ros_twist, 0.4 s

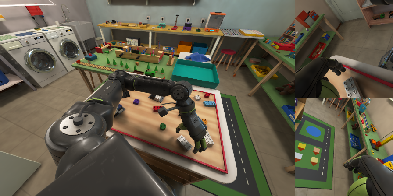R 356 -467 254, 0 0 -100, 100 0 0, 96, tips 15 -12 123, 21 106 124, 4 106 125, -13 107 122, -28 104 102. L 318 56 60, 0 0 -100, 19 98 0, 82, tips 15 2 124, 23 -95 125, 6 -95 125, -10 -40 66, -22 -39 59. Base. Head 44 45. Camera 79 55 486, 50 50 -71, 70 -71 0

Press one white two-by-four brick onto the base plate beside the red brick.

right_twist: {linear: {x: 0.000, y: 0.000, z: 0.000}, angular: {x: 0.00, y: 0.00, z: 0.00}}
right_gripper: {position: 0.096}
right_thumb: {thumb_x: 0.000, thumb_y: 0.000, thumb_z: 0.000}
right_index: {index_x: 0.000, index_y: 0.000, index_z: 0.000}
right_middle: {middle_x: 0.000, middle_y: 0.000, middle_z: 0.000}
right_ring: {ring_x: 0.000, ring_y: 0.000, ring_z: 0.000}
right_little: {little_x: 0.000, little_y: 0.000, little_z: 0.000}
left_twist: {linear: {x: 0.000, y: 0.000, z: -0.014}, angular: {x: 0.01, y: -0.01, z: 0.00}}
left_gripper: {position: 0.073}
left_thumb: {thumb_x: 0.000, thumb_y: -0.014, thumb_z: 0.001}
left_index: {index_x: 0.000, index_y: 0.015, index_z: 0.000}
left_middle: {middle_x: 0.000, middle_y: 0.013, middle_z: 0.000}
left_ring: {ring_x: 0.000, ring_y: 0.000, ring_z: 0.000}
left_little: {little_x: 0.000, little_y: 0.000, little_z: 0.000}
cmd_vel: {linear: {x: 0.000, y: 0.000}, angular: {z: 0.000}}
head: {pan: 0.00, tilt: 0.00}
